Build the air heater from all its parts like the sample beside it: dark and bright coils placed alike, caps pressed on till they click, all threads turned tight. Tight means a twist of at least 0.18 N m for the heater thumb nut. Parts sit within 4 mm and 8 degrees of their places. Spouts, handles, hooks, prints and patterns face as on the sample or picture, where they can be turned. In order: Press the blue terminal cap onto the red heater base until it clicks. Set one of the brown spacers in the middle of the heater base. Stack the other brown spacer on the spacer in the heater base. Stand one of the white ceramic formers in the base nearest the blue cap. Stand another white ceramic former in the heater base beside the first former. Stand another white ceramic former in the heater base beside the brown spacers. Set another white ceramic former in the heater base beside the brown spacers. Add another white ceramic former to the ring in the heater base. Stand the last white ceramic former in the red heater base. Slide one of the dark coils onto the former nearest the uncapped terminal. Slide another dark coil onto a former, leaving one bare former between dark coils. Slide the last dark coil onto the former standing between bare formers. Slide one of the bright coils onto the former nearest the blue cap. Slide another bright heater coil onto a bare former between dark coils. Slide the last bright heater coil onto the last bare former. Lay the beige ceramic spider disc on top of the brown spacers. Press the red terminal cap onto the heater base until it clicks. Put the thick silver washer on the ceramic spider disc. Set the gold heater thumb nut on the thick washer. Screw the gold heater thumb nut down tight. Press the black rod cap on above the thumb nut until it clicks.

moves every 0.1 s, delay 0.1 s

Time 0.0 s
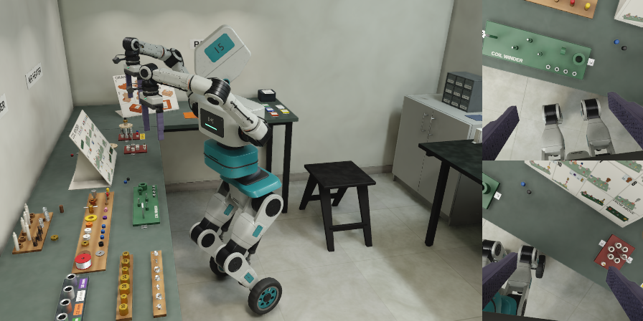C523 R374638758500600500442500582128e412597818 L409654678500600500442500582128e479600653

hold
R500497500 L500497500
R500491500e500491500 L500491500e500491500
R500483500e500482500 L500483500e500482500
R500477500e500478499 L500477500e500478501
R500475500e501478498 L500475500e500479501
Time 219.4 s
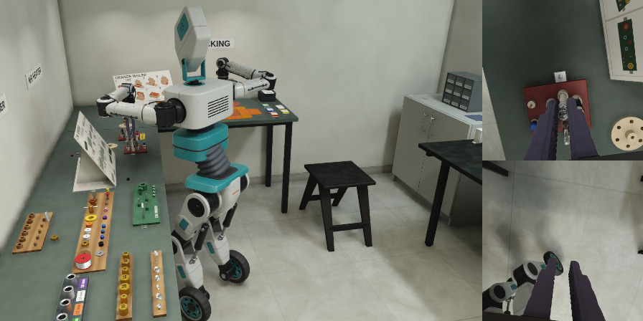C523 R476681875502600492597500523019e540633848 L353702799500600500402500478014e348637724

L500520500
L500520500
L500515500
L500509500
hold
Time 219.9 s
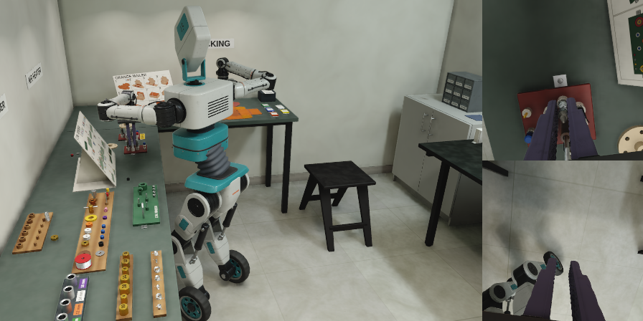C523 R476681875502600492597500523019e540633848 L353712799500600500402500478014e348641724

hold
hold
L500500500500500500506
hold
hold
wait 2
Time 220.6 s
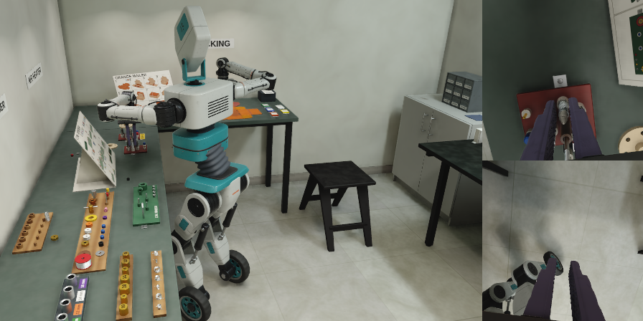C523 R476681875502600492597500523019e540633848 L353712799500600500402500478020e348642724

hold
hold
hold
hold
L500494500
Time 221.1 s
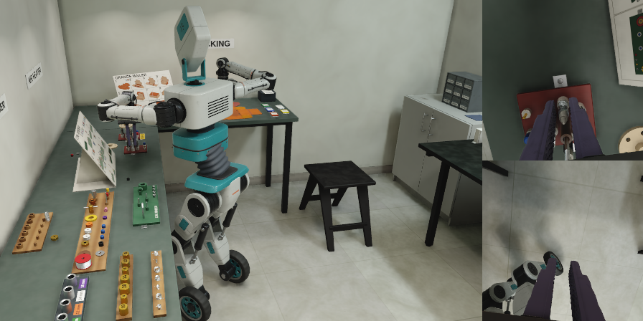C523 R476681875502600492597500523019e540633848 L353712799500600500402500478020e348642724

L500486500
L500473499
L500462498500499500500
L501459490500497500500
L503462479500496499508
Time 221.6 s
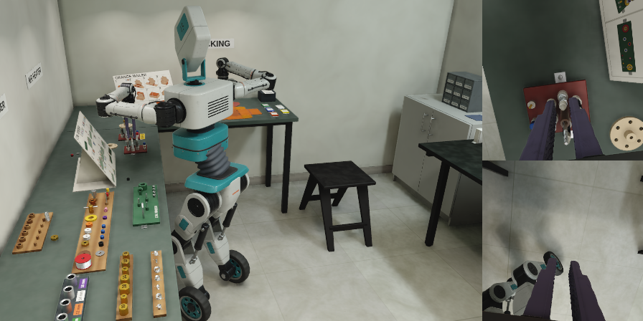C523 R476681875502600492597500523019e540633848 L353698798500600500403500477020e348636724

L504475464500493499500
L505488453499490500500
L506496448499489500500
L507499448499489499500
L507501447499489499500
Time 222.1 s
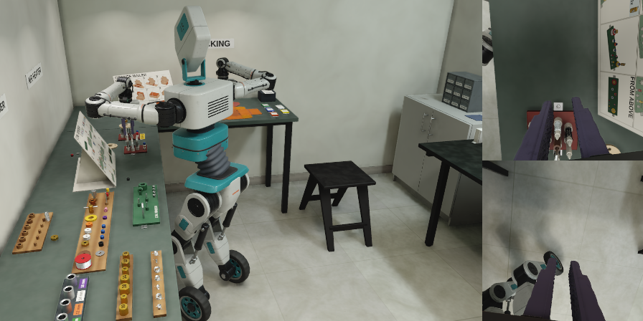C523 R476681875502600492597500523019e540633848 L356689775499600501408500461028e342631704

L507501447499489499500
L506501447499488499500
L506501447499488499500e508499448
L507501447499489499500e512499446
Re499499501 L507501448499489500500e517499447
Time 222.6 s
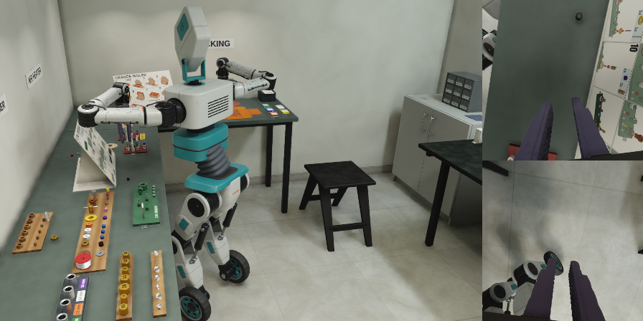C523 R476681875502600492597500523019e540633848 L359689746500600501418500442028e343632676

L506501447499489500500e522502448
L505501447499489499500e528505447
L502500447499488499500e535502446
L500501447499488499500
L496500448499489500500
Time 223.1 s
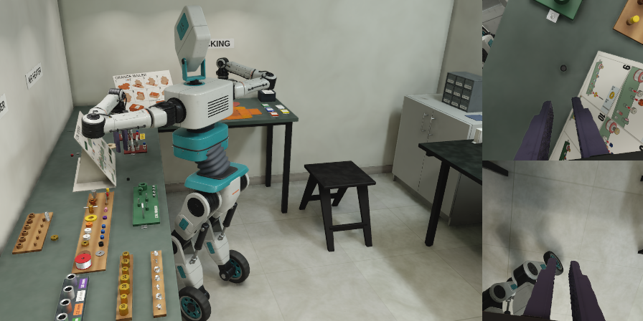C523 R476681875502600492597500523019e540633848 L361689717500600501433500426028e358633645

L493500448499489500500
L490500448499488499500
L486500449499488500500
L482500451499488500500
L479500452499489500500e536503485
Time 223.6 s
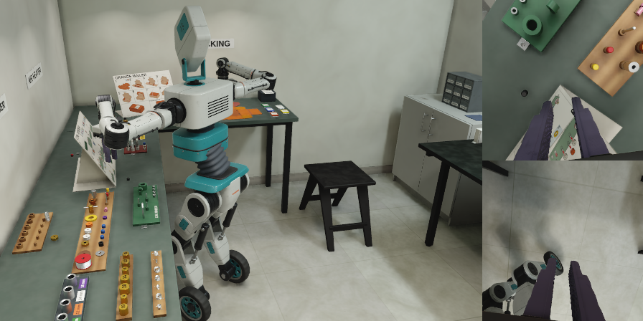C523 R476681875502600492597500523019e540633848 L356689688500600501451501413028e386635623

L476500453499489500500e527504490
Re500497500 L474500454499489500500e520503494
L473500455499489501500e513500496
L473501455499489501500e508499499
L473500454499489501500e504500499
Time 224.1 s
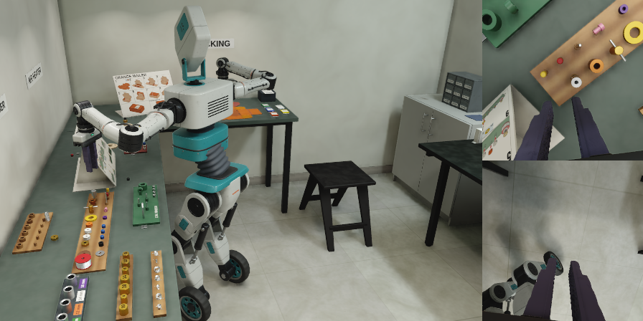C523 R476681875502600492597500523019e540633848 L342689662500600501471501404028e400636617

L472500455499489500500e498499500
L471500456499488500500e493499502
L471500456499489501500e490499502
L472500456499489501500e488499503
L472501456499489501500e484498505
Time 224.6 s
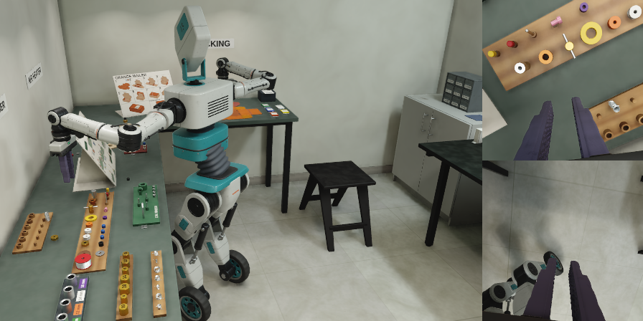C523 R476681875502600492597500523019e540633848 L326689634501600501495501400028e397635618

L472505457499489501500e481498506
L474510460499490500500e479499508
L479519470499493501500
L486527481499495501500
L492533491
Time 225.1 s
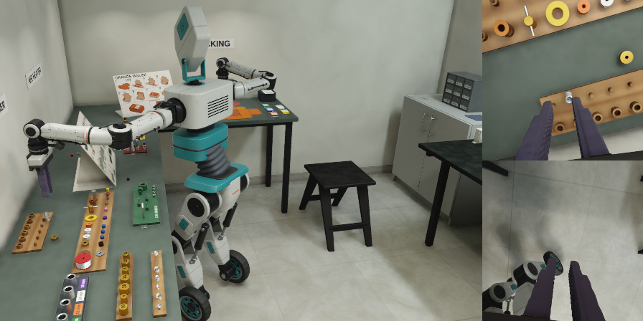C523 R476681875502600492597500523019e540633848 L315695616501600501510501401028e389635621

L496534497
L499526500
L499516500
L499508500
hold
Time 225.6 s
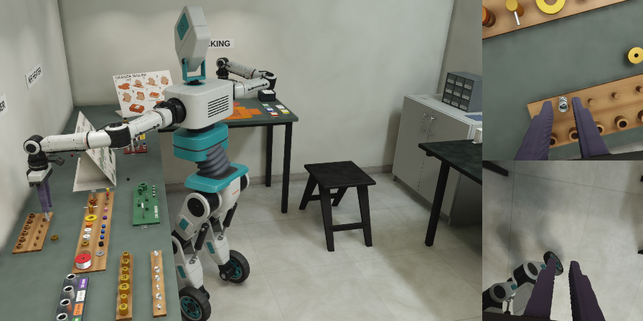C523 R476681875502600492597500523019e540633848 L313709615500600500511500401028e387635622

L500500501
hold
L500500500
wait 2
L500503500
L500506500
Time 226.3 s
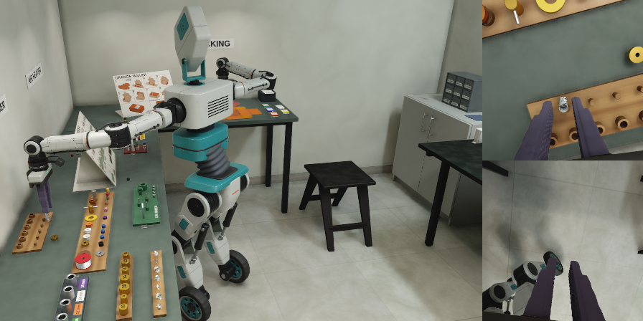C523 R476681875502600492597500523019e540633848 L313710615500600500511500401028e387635622

L500510500
L500512500
L501510500
L500507500
L500505500
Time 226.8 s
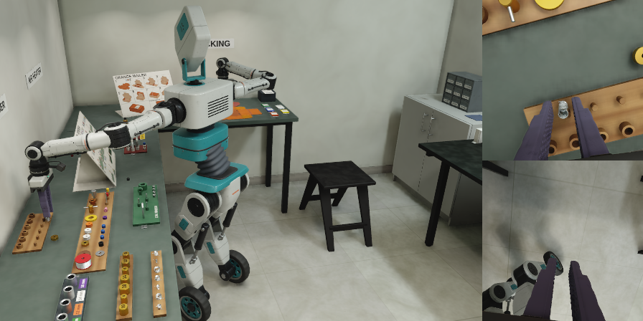C523 R476681875502600492597500523019e540633848 L313715615500600500511500401028e387635622

L500503500
hold
hold
L500500500500500500484
hold
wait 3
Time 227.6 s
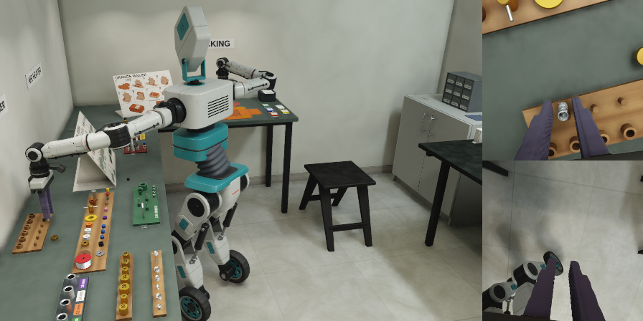C523 R476681875502600492597500523019e540633848 L313716615500600500511500401024e387635622

hold
hold
hold
L500494500
L500485500
L500473500
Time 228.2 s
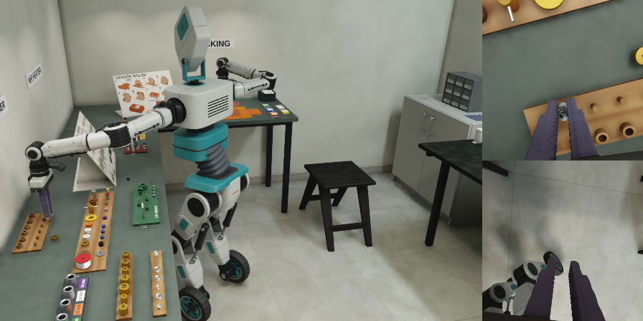C523 R476681875502600492597500523019e540633848 L313714615500600500511500401014e387635622

L500463500e503501498
L501456500e502502499
L503454502500501500500e500501500
L510457508500505500500
L519464515500509499500
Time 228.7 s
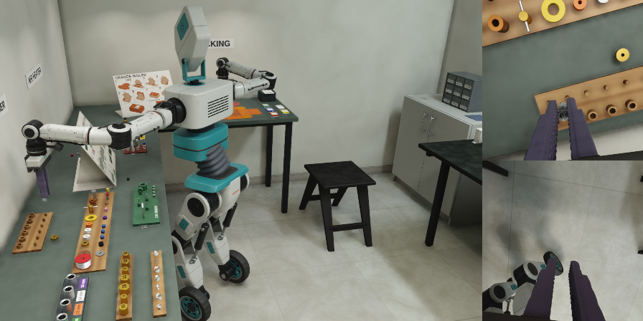C523 R476681875502600492597500523019e540633848 L314692616499600500510500400014e388635621

R500500500 L530478522500513499500
R500500500 L536493528500517500500
L539500530500519500500e537492491
L540501531501519499500e536488493
L540500532501518499500e532486496
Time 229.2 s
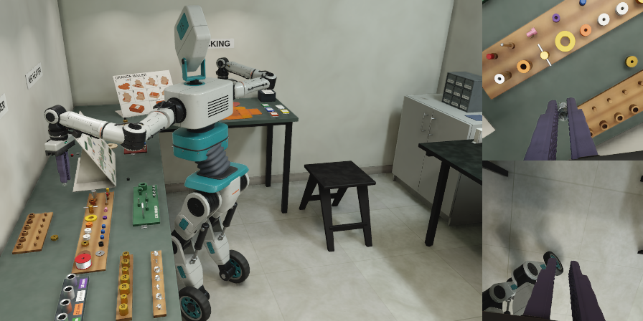C523 R476681875502600492597500523019e540632848 L332684629499600499481499402014e403634617

L539500532501518499500e530486498
L539501531501519499500e528493499
L537501531501519499500e525501499
L533501532501519499500
L528501533501519498500
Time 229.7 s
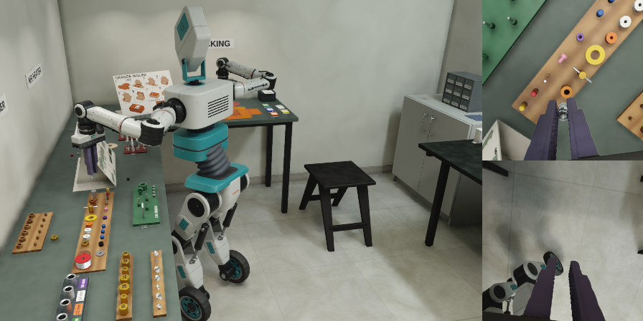C523 R476681875502600492597500523019e540633848 L353684646499600499448498415014e420629615

L523501534501518499500
L518501535501518499500
L514501535501519499500e485504500
L509501536501519499500e477504500
L504500536501518499500e470504500
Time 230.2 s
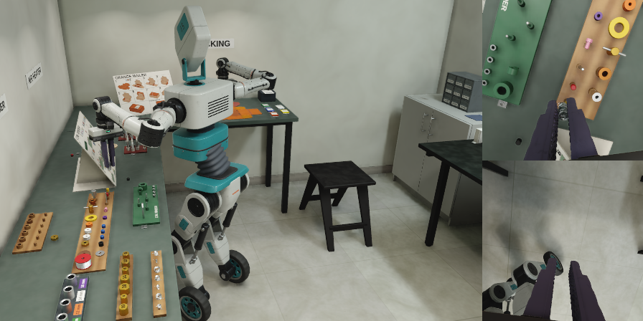C523 R476681875502600492597500523019e540633848 L364684667499600499419499442014e417630615

L501500536501518499500
L497500536501518500500
L495500537501518500500
L495500537500519499500
L494500537500519499500
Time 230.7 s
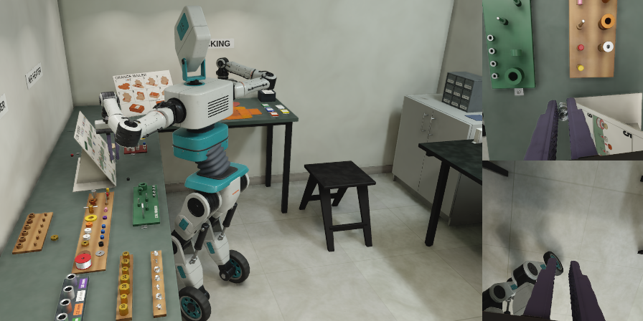C523 R476681875502600492597500523019e540633848 L363684685500600500405500470014e398631618

L494500537501518500500
L494500537501518500500
L494500537501518500500
L493500537501518500500
Re500500499 L494500537500518500500e464503533
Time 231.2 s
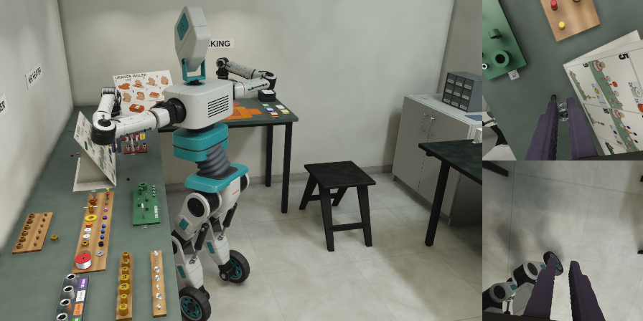C523 R476681875502600492597500523019e540633848 L360684706500600500400500505014e371634632

L494500536500518501500
L494500536501518501500
L494501536501518500500
L494500537500519500500
L494500537500519500500
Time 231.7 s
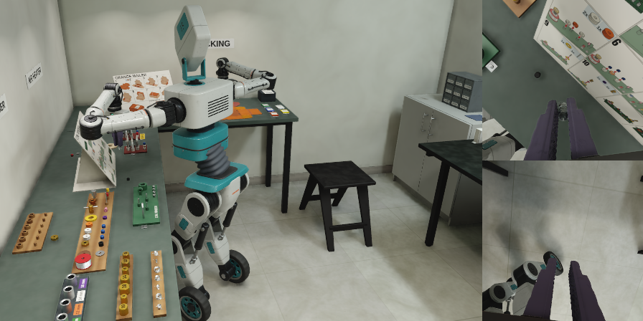C523 R476681875502600492597500523019e540633848 L356684726500600500408500540014e353636652

L494500537501518500500e484497535
Re499499500 L494500537501518500500e487490533
L494499537501518501500e489492534
L494499536501518501500e491497534
L494500536501518500500e494490533
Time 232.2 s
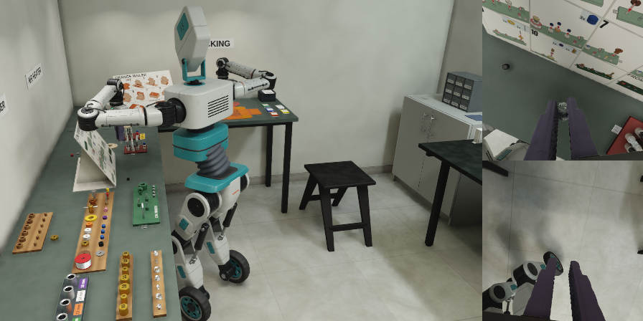C523 R476681875502600492597500523019e540633848 L353684747500600500428500569014e344635673

Re500502500 L493500537501518500500e495489533
L494499537500518500500e496495533
L495500537501518500500
L494502536501518501500
L494501536501519501500
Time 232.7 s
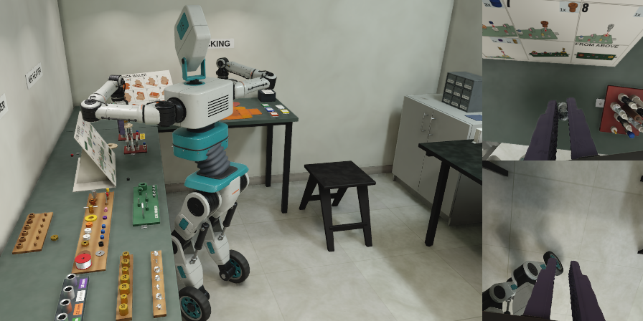C523 R476681875502600492597500523019e540632848 L350684767501600500457500590014e341631692

L494500537500519500500
L494499537500518500500
L493499537501518501500
L493500537501518501500
L494500536501518500500
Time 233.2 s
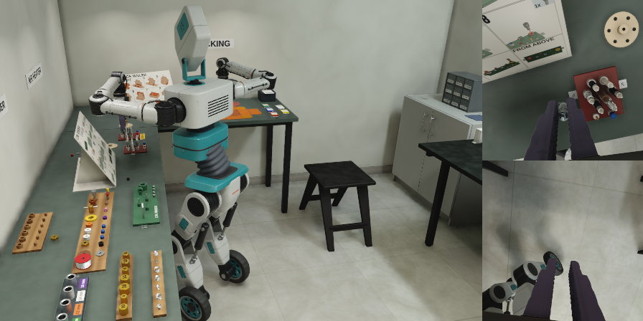C523 R476681875502600492597500523019e540632848 L346684788500600499491501600014e344630712

L494500536501518500500
L494501536501518501500
L494504535501518501500
L496515527501514501500
L497525517501508501500
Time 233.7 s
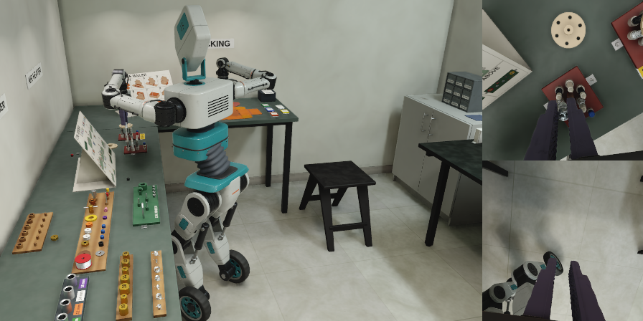C523 R476681875502600492597500523019e540632848 L343685807501600500525500597014e353629732

L498524507
L499516502500501500500
L500508500
L500503500
hold
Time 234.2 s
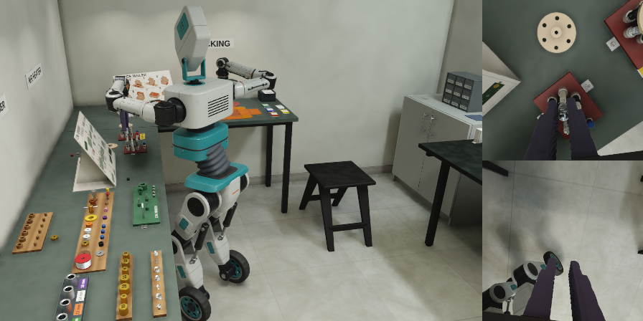C523 R476681875502600492597500523019e540632848 L343695810500600500530500595014e355633737

hold
hold
L500505500
L501510500
L501512500
L500512500
